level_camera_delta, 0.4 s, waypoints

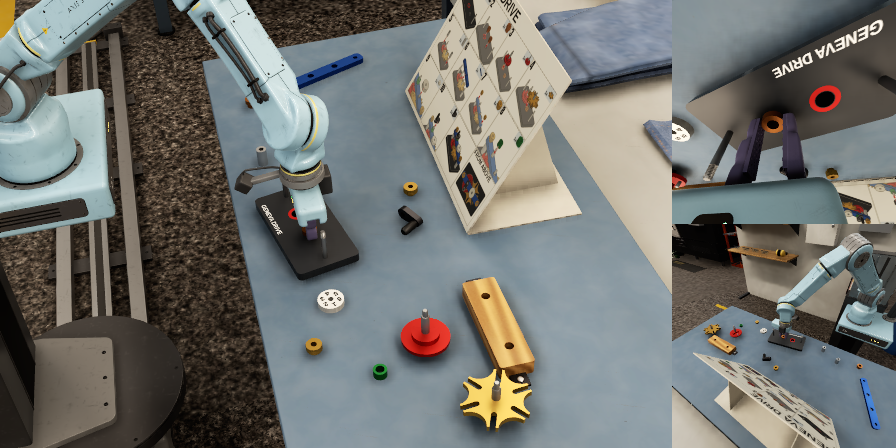R -119 1028 1180, 1 100 0, -21 0 98, 22. Camera 1064, -5 66 75, 100 7 0

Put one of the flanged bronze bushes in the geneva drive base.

R500505500500500500478
